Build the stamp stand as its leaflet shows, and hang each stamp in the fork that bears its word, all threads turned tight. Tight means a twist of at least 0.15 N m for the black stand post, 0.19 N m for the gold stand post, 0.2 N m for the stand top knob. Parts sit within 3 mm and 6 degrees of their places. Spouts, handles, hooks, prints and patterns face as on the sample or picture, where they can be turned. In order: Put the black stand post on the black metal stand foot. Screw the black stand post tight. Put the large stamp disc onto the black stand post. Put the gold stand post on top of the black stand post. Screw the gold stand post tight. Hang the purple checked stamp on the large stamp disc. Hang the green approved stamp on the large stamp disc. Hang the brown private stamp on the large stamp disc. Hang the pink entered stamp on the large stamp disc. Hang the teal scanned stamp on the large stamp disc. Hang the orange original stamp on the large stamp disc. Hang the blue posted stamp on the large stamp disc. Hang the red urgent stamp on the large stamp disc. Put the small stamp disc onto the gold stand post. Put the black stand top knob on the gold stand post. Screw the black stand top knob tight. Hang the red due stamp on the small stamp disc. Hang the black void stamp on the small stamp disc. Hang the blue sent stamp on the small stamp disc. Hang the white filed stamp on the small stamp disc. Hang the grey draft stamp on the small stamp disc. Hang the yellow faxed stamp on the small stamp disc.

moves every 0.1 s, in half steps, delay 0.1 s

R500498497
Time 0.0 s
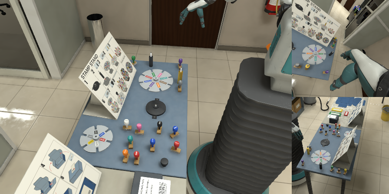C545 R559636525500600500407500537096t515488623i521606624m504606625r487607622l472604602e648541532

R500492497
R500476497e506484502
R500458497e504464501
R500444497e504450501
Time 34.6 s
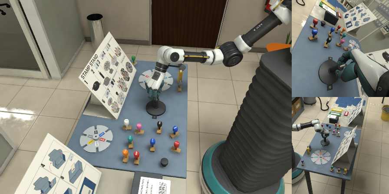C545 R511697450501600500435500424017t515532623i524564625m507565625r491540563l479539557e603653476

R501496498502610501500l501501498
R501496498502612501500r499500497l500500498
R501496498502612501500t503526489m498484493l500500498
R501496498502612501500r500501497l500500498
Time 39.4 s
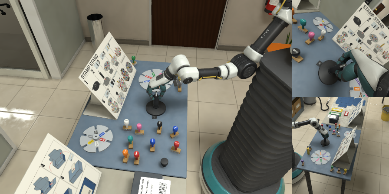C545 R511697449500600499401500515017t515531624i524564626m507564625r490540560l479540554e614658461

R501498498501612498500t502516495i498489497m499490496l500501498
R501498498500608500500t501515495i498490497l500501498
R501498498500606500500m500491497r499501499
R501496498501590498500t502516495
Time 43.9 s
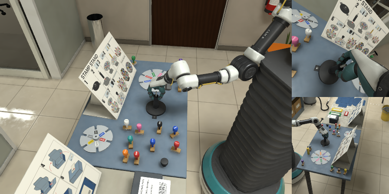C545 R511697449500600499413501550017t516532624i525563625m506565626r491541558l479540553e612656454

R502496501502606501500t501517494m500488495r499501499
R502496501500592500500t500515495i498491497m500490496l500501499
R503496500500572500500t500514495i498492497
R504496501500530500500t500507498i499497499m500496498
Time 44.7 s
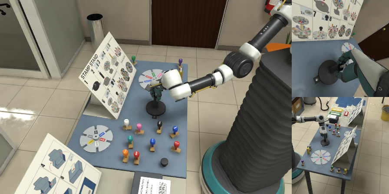C545 R510697449500600500450500586023t516528624i525566625m506567626r491541556l478541551e600645446

R503496500502392501500
R503496500500390503500r499500503l501500501
R503496500500390503500m500499500r500499504l501499505
R502494501499390502500i499500500r500500506l500499504
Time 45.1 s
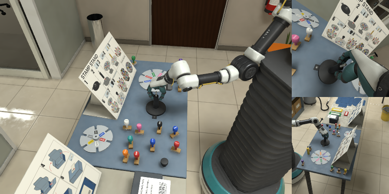C545 R511698450500600500405500531028t515526624i525568625m506570626r490540558l478541552e612656454

R502496501500390500500t500499500r500500505
R502496501500390500500r499500502l500500502
R501496498499390502500r499500502
R501494498497388500500r500500502
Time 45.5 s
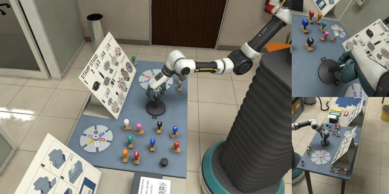C545 R511698450500600501409501458028t515525624i524569625m506569626r490540563l478540556e611658468

R501494498498388499500l500500502
R500494500498394499500r500500502
R500494500498400499500
R502494501498414499500l501500501
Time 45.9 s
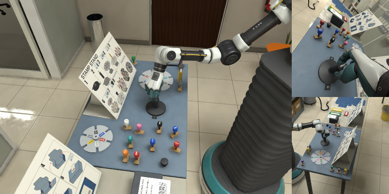C545 R510698450500600501462500408029t515525624i524569625m506569626r490540566l478540558e598650476

R501494498500428500500
R504494498500450500500
Rl500499501
R506494500500492500500
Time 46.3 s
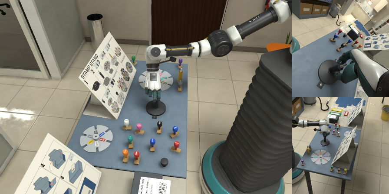C545 R510697450500600500505500400029t515525624i524569625m506569626r490540566l479540559e584634473

hold
R503496500
hold
hold
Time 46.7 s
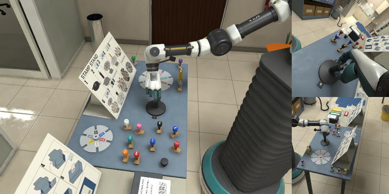C545 R510697450500600500506500400029t515525624i524569625m506569626r490540566l479539560e583633472

R504496498500522500500t500504500i500496500m500494499
R504496498500544500500
R507498501500566500500i500495500m500495500
R504496501500580500500t500503500i500496500m500501500
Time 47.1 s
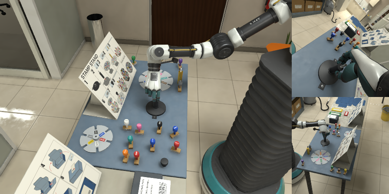C545 R510697450500600500487500401022t515528624i524566625m506565625r490540566l479539560e587639474

R504496501500594500500t499500500i500499500m500498499
R503498500500604500500t501512497i499493498m500492497r500501498l500500498
R503498497502608501500t502523492i498487496m499486495r500500497l501500497
R503498497502610501500t503528488i497484494m499483492r500500497
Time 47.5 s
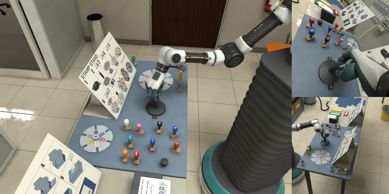C545 R511697450501600500430500429019t515531624i524565626m507566626r490540565l478539559e602653476

R504498498502610501500r500500497l501501497
R503496500500610500500t503528488i497484494m499483493r500500497
R503496500500612500500t502525490i497485495m500484494r500500497l500500498
R500496500503612500500t503527489i497484494m500483493r500500497l500500498
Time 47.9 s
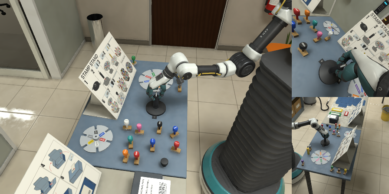C545 R511697449500600499400500496017t515532623i524564625m505565625r490540561l479540555e613659464

R502498501503610500500t502525490i498485495m500484494l500500498
R502498501503612500500t502523491i498486495m499485494r500501497l500501498
R502498501502610501500t501518494i498489497m499488496l500501498
R500498500500606500500t501519493m499488495r500501498
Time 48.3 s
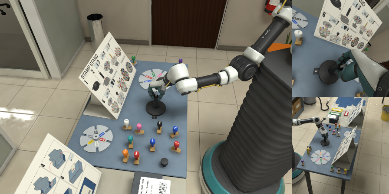C545 R510697449500600500424500565017t516532624i525564625m506565626r490541558l479540553e609654451

R502498501500592500500t500518494i498490497m500489496r500501499l500501499
R503498500501572498500t500516495i498491497m500490496
R504498501501530498500t500507498i499496499m500496499
R504498501500484500500t501500500i500501500m500501500r500499500l500499500
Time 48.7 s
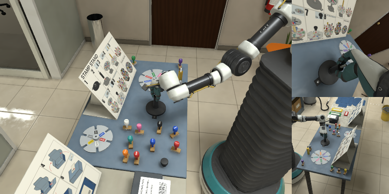C545 R510697449500600500471500596018t515531624i524563625m506564626r490542557l478541551e596641445

R506498500500442500500t501498500i500503500m500503500
R506498500500416500500t500497500i500505500m500505500
R504496501499398502500
R504496501499390502500
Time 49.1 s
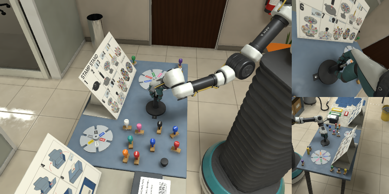C545 R511698449501600500436501577025t516527624i524567625m506568626r490541557l478540551e603648447

R503494500500390503500t499499500r500500503l500500503
R503494500500390503500t499499500r500499504l501499503
R503494500500390503500t499499500r500500506l501499506
R502496501500390500500i499500500r500500505
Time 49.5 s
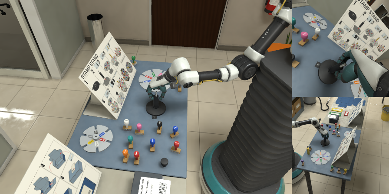C545 R511698450500600500401500512028t515526624i524568625m506569626r491540560l478540554e613657457

R500496500500390500500l500500504
R500494500500388500500m500499500r500500502
R501494498497388500500
R501496498498390499500
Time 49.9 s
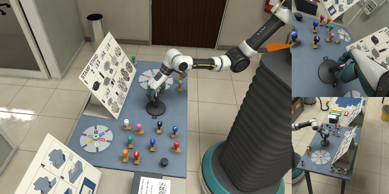C545 R511698450500600501419501441028t515526624i523569625m506569626r490540565l478539559e609657471

R500496500498394499500
R500494500498400499500
R502494501498412499500r500500501
R503494500498428499500
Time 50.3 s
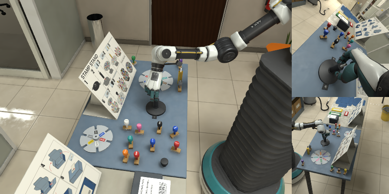C545 R510698450500600500477500403028t515526624i523569625m506568626r491540565l478539559e594646476

R504494498500450500500
hold
hold
R504496501500500500500
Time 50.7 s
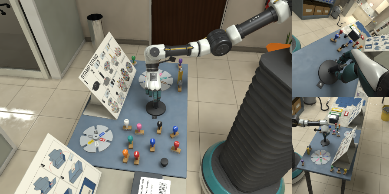C545 R510698450500600500506500400028t515526624i523569625m506568626r491540566l478539559e583633472

hold
hold
R503496497500520500500t500504500i500495500m500494499
R504496498500544500500
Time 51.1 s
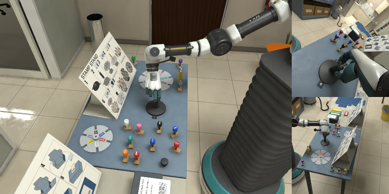C545 R510698450500600500505500400027t515526624i523568625m506568626r491540566l478539559e583633472

R506496500500568500500i500499500
R504496501502582501500t500503501m500501500
R506496500500594500500t501507498i499494498m500495498r500500499
R504498498499602502500t502519494i499487497m500489496r500500497l501500498
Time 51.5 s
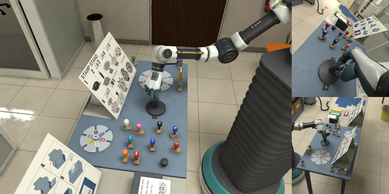C545 R510697450500600500459501409022t515530625i524567626m506567626r491540566l478539559e595647476

R503498497499608502500t503528488i498482495m499483493
R503496497502610501500i497483494r500500497l501500497
R503496497500610500500t503528488i497483494m500483493r500500497
R501496498500610500500t503526489m500484493l500500498
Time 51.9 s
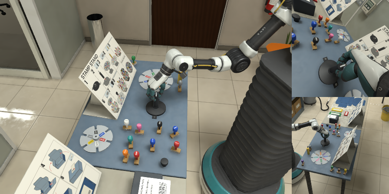C545 R511698450500600500408500460017t515532624i524564625m505565625r491540562l479539556e609657471

R501498498501612498500t503525490i498485495m500485494r500500497l500500498
R501498498503610500500t503522492i497487496m499487495l500500498
R501498498503610500500t502514496i497491498m500491497r499500497l500501498
R501498498503610500500t502513496l500501498
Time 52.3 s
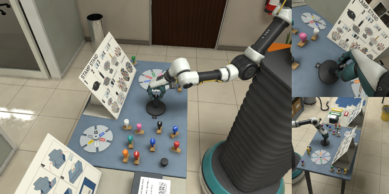C545 R511698449500600500406500533017t515532624i525564625m506564625r491540559l479540554e613657457

R501498498501610498500r500501498l500501498
R501498498500606500500t501513496i499491497m500492497
R503498500500590500500t501512496i499492497m500493497r500501499l500501499
R503498500500572500500t501511497i499493498m500494498
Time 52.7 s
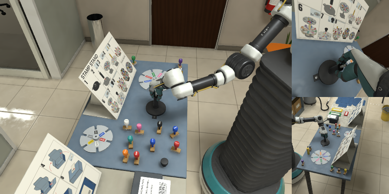C545 R510698449500600500452500588018t515530624i524563626m506564625r490541557l478541552e603647447

R503498500500530500500t501505499i499497500m500497499
R503496500500484500500t501500500i500501500m500501500l500499500
R506498500500442500500t500498500i500503500m500503500
R506498500500414500500t500496500i500505500m500505500
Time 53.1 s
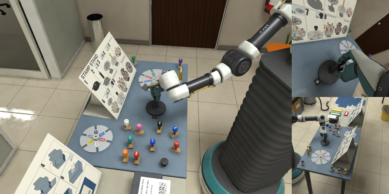C545 R510697449500600500462500593021t516529624i525565626m506565626r490541557l478541551e597641445

R504498501502398501500
R502494501500392503500t500498500m500502500
R503494500500390503500i499501500r500498503l501500502
R503494500499390502500r500499506l501499505
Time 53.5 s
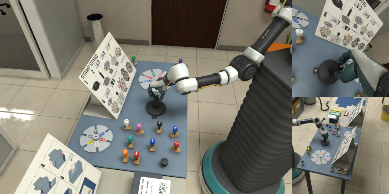C545 R511698449500600500412500548028t515526624i524569626m506569626r490541557l478540552e610654452

R503496500500390500500r500500505
R502496501500390500500r500500503
R502496501499388502500i500499499r500500502l500500502
R502496501499388502500r500500502
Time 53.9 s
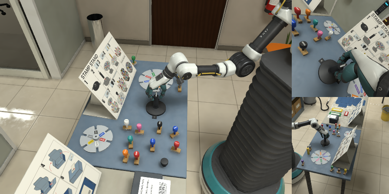C545 R511698450500600501403501476028t515526624i523569626m506569626r490540563l479539556e613658464

R500494500499388502500r500500502l500500502
R500496500500388500500r500500502l500500502
R500494500498394499500
R500494500498400499500r500501501
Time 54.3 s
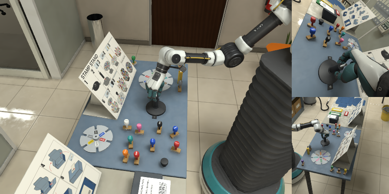C545 R510698450499600501447500415028t515526624i523568625m506569626r490540565l478539559e602653476

R503494500498412499500
R503494500498428499500
R503494500500450500500
R504494498500476500500
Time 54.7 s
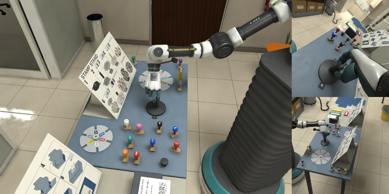C545 R510698450500600499500499400028t515526624i523568625m506569626r490540566l478539559e586638474

hold
hold
hold
R503496500
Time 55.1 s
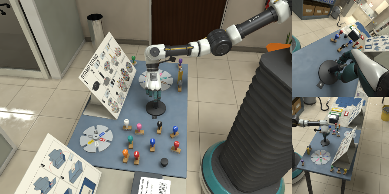C545 R510698450500600499506499400028t515526624i523568625m506569626r490540566l478539559e583633472

hold
R501496498500510500500t500504500i500497500m500494499
R503496500500530500500
R506496500500554500500t499504500i500496500m500495500
R507496501502574501500t500501500i499500500m500499500
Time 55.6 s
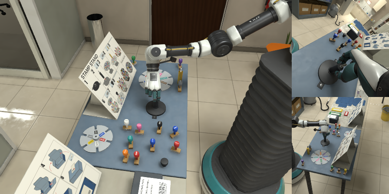C545 R510698450500600499498499400023t516528624i524567625m506566625r490540566l478539559e585636474

R506496500500588500500t501512496i499495498m500494497r500500498l501500499
R504498498500600500500t503524491i499489496m499487494r500500497l501500497
R503498497500606500500t503528488i498485495m499484493
R503496497500610500500t502525490i498486496r500500497l500500497
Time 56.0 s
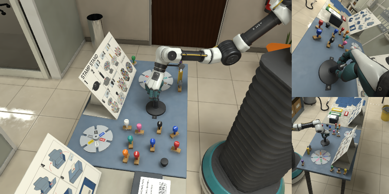C545 R511698450500600500444500417018t516532623i524566625m506566625r490540564l479540558e601652476

R503496497500610500500t502522491i498487496m500486494r500500497
R501496498502612501500t501520493i499489497m500487495l500501498
R501496498502610501500t501518493i499490497m500488495r500500497l501501498
R501496498502610501500t502522492i498489497m499487495l500501498
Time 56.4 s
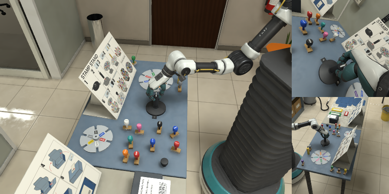C545 R511698449500600499402500478018t516533623i524565625m506566625r491540561l479540555e612659466

R501496498501610498500t501518494i498491498m499488496r500501497l500501498
R500496500501610498500l500500498
R500496500503610500500t501519493i498490497r499501498l500501498
R502496501503608500500t503520493r499501499
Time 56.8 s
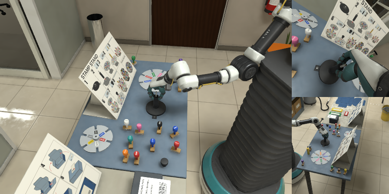C545 R511698449501600499414501550018t514532623i524564625m506565625r491541557l479541552e610655453

R503496503502596501500t506523491i498490496m500487494
R503496503502566501500t509526490i498489497m500485494r500502499
R503496503500538500500t511527489i497489496m500485493
R503496500500494500500
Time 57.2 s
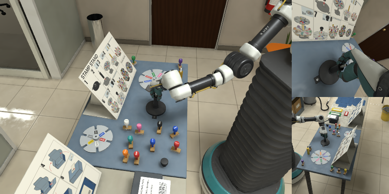C545 R510698449500600500459500591016t509532623i525563624m506565625r490542556l478542551e599644445

Rt513527489
R506496500t514528488
hold
hold
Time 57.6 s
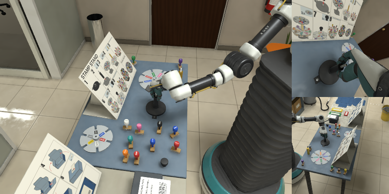C545 R510698449500600500457499590017t510533623i524563624m506565625r490543556l478542551e600644446

R503496503t510521492i498490497m499488495
R503494505497498500500t503507498i499497499m500496498
R503494505497482500500t500499500i500501500m500501500
R503496505500462500500t500497500i500504500m500503500
R505496504500436500500t500497500i500504500m500504500
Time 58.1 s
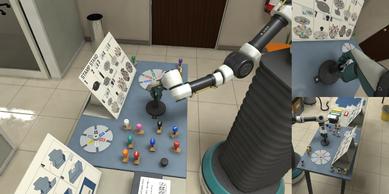C545 R510698449500600500453500588019t510530623i525564625m506566625r490543556l478542551e601646446

R504496501500420500500m500502500
R503496500499426502500i500499500
R503496497499442502500t501498500i500499500r500498502l500499502
R501496498500468503500t503497500i499500500r500499504l500499503
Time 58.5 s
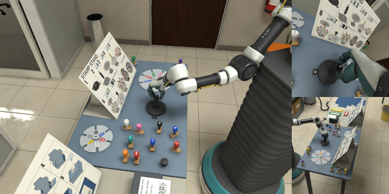C545 R511698450501600499418501557025t510528623i525568625m506569625r490543556l478542551e610654452

R501496498502486501500t503498501r500499503
R503496497500498500500i500501501r500497504l501498503
Rt502499501i500501501r500497504l501498503
Rl500499502
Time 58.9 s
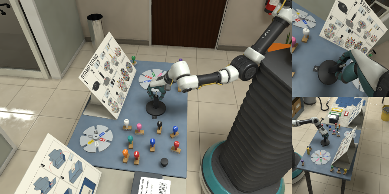C545 R511698450500600500410500544028t513525624i524568625m506569625r490541560l478540554e611656454

Rt501505500i500495500m500495500r500501504l500500504
Ri500494500
Rt500505500i500494500m500495500
Rt500504500i499500499m500495500
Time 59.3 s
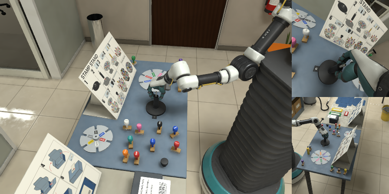C545 R511697450500600499411500545022t515528624i524566626m506565625r490540565l478539559e611656454

Rt501506499i499495499m500497499
Rt502518494i498489496m500493496r500500498l501500498
Rt503523492i498486496m499490495r500500497
Rt502521492r500500497l501500497
R501496498500502500500t502522492i498486496m500489496r500500497
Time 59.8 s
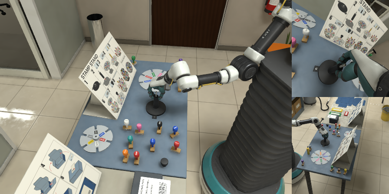C545 R511697450500600499411500545018t515531624i524564626m506563625r490540563l479539557e611656454

R501496498500508500500r500500497l500500498
R501496498500518500500m500490496r500500497l500500498
R503498497500526500500
R503498497500530500500t504522492r500501497l500501498
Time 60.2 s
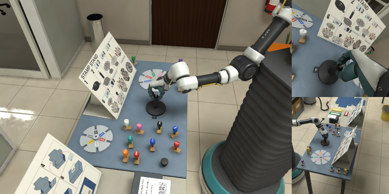C545 R510697449500600499415500552017t513531624i524564626m506563625r490540560l479539555e611655453

R503498500500532500500
R503498500500532500500t507525491i497486496m499487495l500501498
R503496500500532500500t508528489i497484495m499486494r499501498l500501498
R503496500501528498500t510531487i497483494m499484493
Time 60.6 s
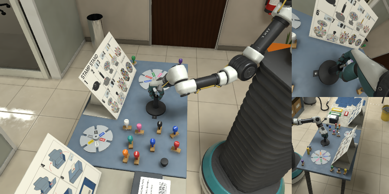C545 R510697449500600499427500569016t510531624i524563626m506563625r490541557l479541552e608652450

R504498501501522498500t512531487r500501499l500501499
R504496501500516500500r500502499
R504496501500512500500t514531487
R503496500500512500500
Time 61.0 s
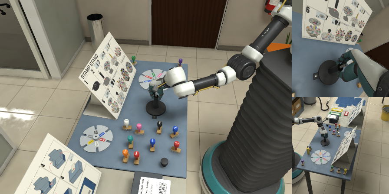C545 R510698449500600499437500578015t508532623i526562626m505562625r490543556l478542551e605650448

R503496500500512500500t515531486m500486493
R503496500500512500500
R503496500501512498500t516531486i495483493
R503496500501512498500
